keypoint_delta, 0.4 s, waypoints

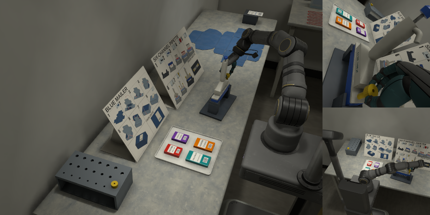R 354 838 1310, 1 100 0, -92 1 -40, 16, tips 12 25 104, 20 54 105, 5 52 104. Base. Camera 991, 1 63 78, 100 -2 0

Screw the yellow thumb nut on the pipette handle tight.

R501500499482500471515500525t504522491i498489496m500492497 B500500500
